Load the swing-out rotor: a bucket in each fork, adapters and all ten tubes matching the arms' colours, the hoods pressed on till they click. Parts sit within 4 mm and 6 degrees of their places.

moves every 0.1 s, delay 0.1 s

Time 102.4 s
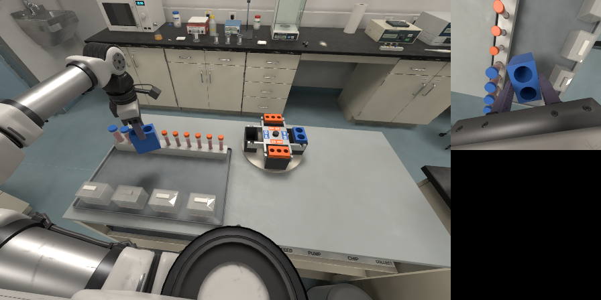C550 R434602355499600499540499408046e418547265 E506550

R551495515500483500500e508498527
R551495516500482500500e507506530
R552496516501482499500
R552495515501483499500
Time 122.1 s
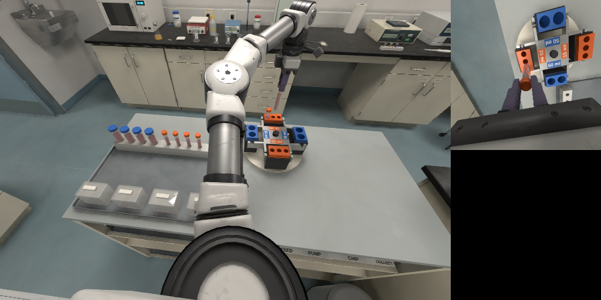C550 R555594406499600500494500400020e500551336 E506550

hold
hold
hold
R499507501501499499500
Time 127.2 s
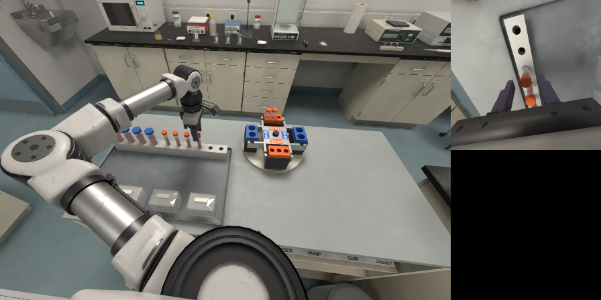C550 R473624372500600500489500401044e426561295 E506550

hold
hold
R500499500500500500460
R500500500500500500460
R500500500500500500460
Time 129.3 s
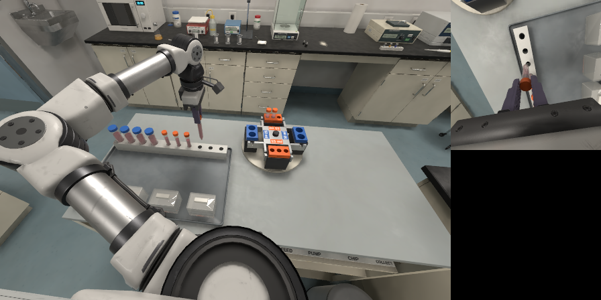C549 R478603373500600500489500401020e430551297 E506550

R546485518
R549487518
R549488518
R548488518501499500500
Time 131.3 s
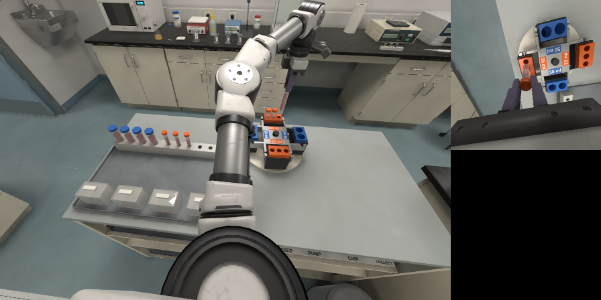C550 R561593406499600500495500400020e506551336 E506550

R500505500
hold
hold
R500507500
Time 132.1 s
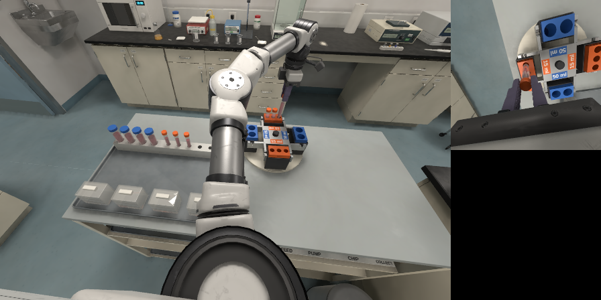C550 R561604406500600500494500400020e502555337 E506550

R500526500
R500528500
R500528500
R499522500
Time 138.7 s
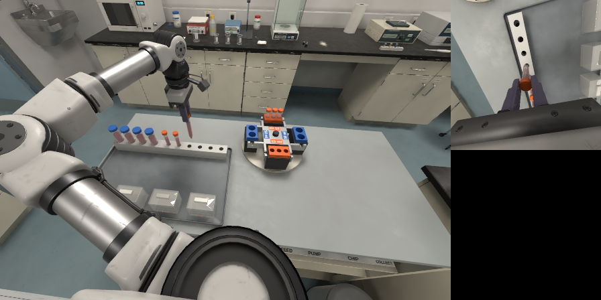C550 R468600372501600500489500401020e427549291 E506550

R550492491
R553497490500499500500
R554498489
R555499489e515505524
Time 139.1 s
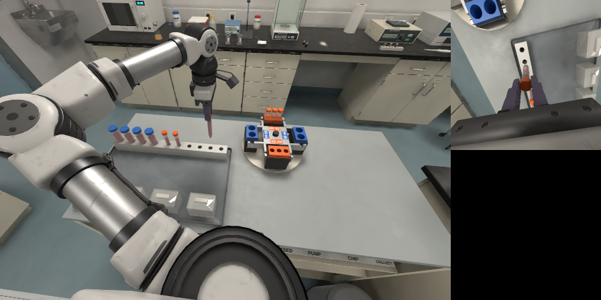C550 R489597368500600500490500400020e432545296 E506550

R554498490500499500500e517508527
R554499490e521500525
R554498489
R554498488500499500500
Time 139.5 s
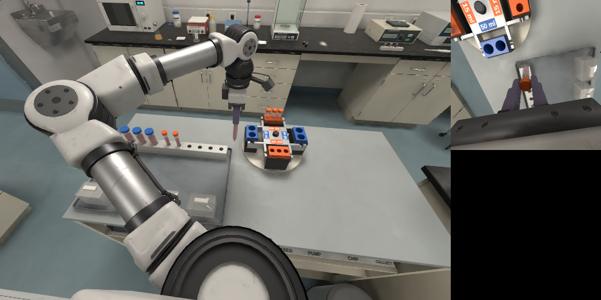C550 R512597363500600500491500400020e440545307 E506550

R554499489e530502527
R554499490e532510530
R552500490499499500500
R540505492
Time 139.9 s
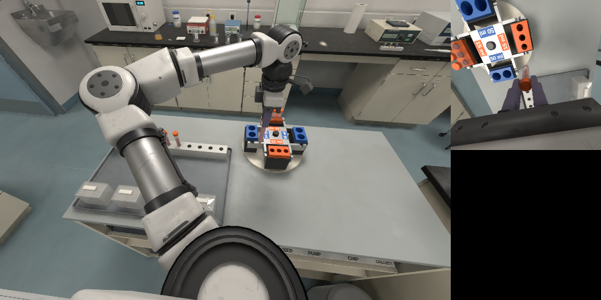C550 R532596359500600500492500400020e453545318 E506550

R526509494
R512507498
hold
R500501500
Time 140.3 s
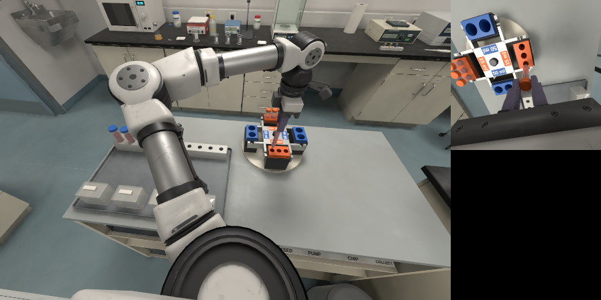C550 R545599357499600499493499400020e462546324 E506550

hold
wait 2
R499507500500500499500
R499514500500500498500
R499517500
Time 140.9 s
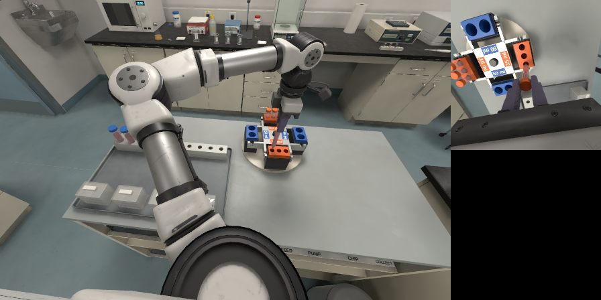C550 R545600357500600499493499400020e461546324 E506550

R500518500
R500522500
R500526500
R499528500
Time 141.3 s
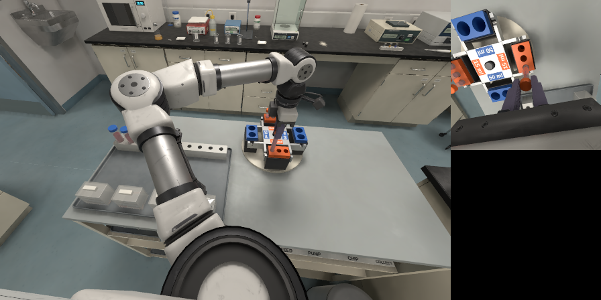C550 R545608357501600499493499400020e460550325 E506550

R499528500
R500522500
R500515500501500500500
R500508500
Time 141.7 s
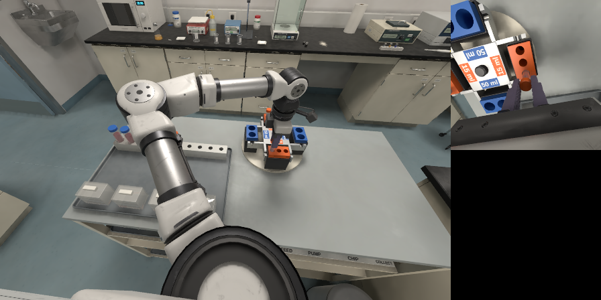C550 R544619357501600499493499400020e459556326 E506550

hold
hold
R500500500500500500514
hold
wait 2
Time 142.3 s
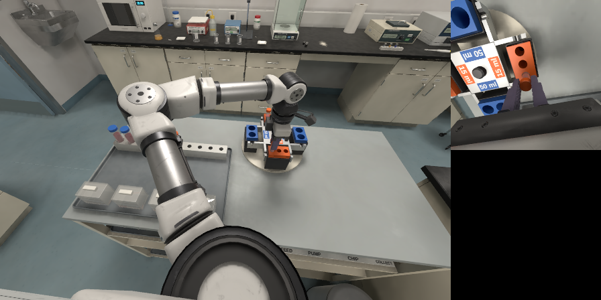C550 R544621356501600500493500400020e459556326 E506550

hold
hold
R499493501
R498480501
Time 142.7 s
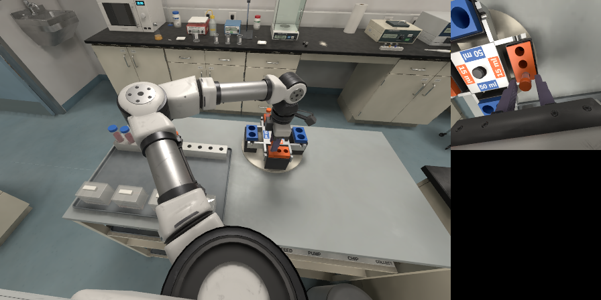C550 R544621356501600500493500400034e459556326 E506550

R492470502500500500510
R484469503
R471477505
R457488508
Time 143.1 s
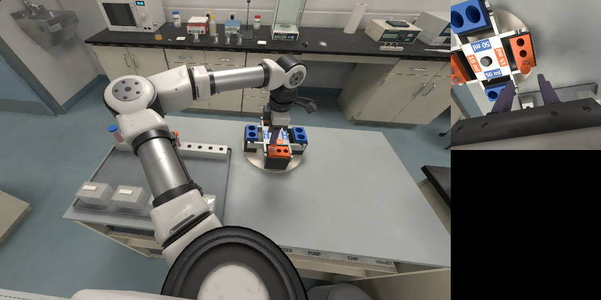C550 R539609358501600500493500400044e456552323 E506550

R448498510499501500500
R446504510
R446507510500501501500
R445507510
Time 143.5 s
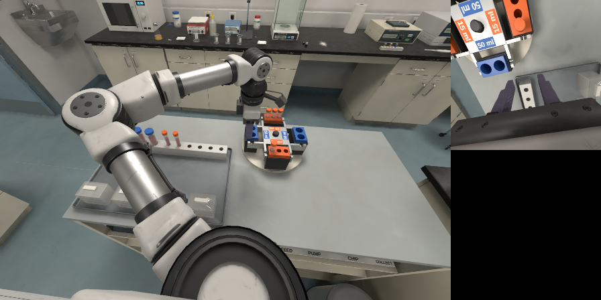C550 R518609362502600499492499400044e443553314 E506550

R445507511
R445507510500501501500
R445507510
R445507510
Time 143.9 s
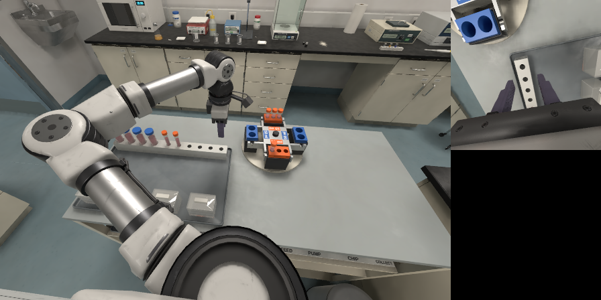C550 R494612366501600499491499400044e432556303 E506550

R445507511
R445507511500501501500
R446508510
R446507509
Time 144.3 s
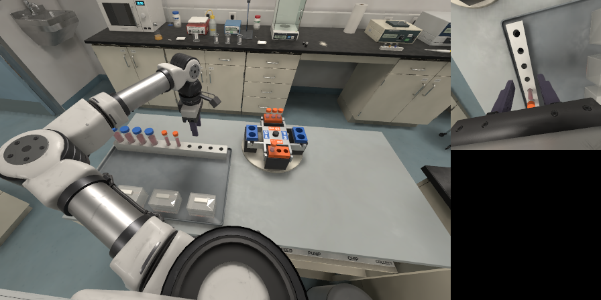C550 R471615371501600499490499401044e426559294 E506550

R451506509
R460505508500501501500
R474504505
R488501502
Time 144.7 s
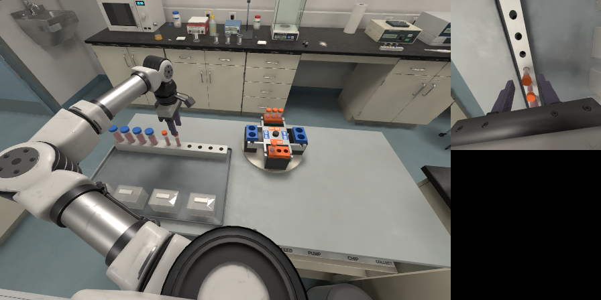C550 R452617374500600499489499401044e423562290 E506550

hold
R501500500500500500500
hold
R501505500
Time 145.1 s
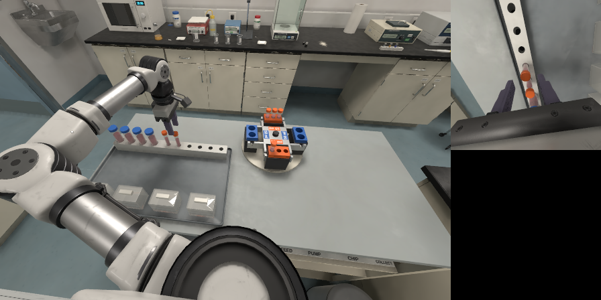C550 R450617374500600499488499401044e422562289 E506550

R501514500
R501519500
R501519500
R500514500
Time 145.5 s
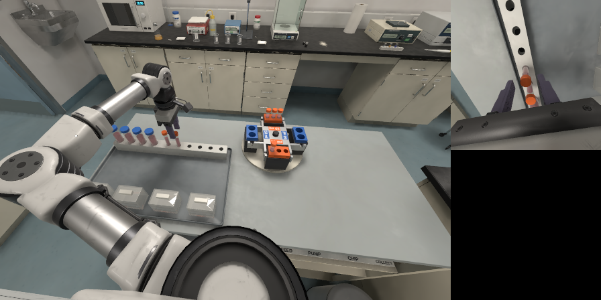C550 R451623374500600499488499401044e422565289 E506550

hold
hold
R500500500500499500460
R500500500500499500460
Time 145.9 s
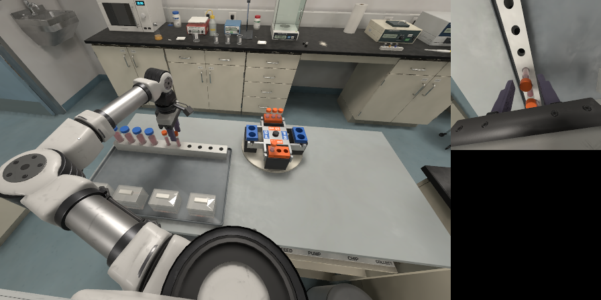C550 R451626374500600499489499401044e422566289 E506550

R500500500500500500460
hold
R500500500500500500470
hold
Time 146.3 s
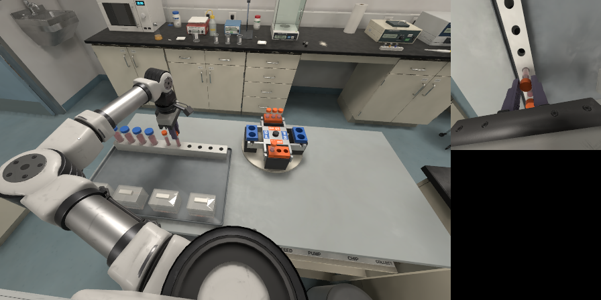C550 R451626374500600499489499401021e422566289 E506550

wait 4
R500486500
R500472500
R500464500
R502464500
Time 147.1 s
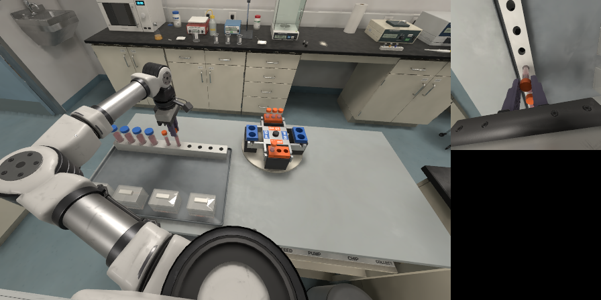C550 R451620374500600499489499401020e422564289 E506550

R506465500
R512466498
R526471495
R540477493
